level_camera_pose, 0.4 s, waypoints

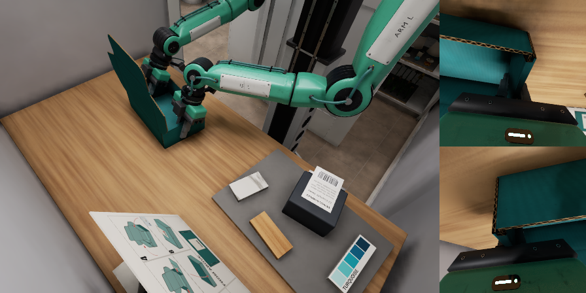R -231 618 709, -41 86 -32, 62 0 -79, 9. L -87 608 534, -27 94 -21, 62 1 -79, 18. Base. Camera 642, 5 78 62, 100 -6 0
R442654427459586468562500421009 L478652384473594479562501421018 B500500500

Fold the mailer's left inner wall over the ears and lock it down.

R442656427458585467562500422007 L478653382460585467562499422006
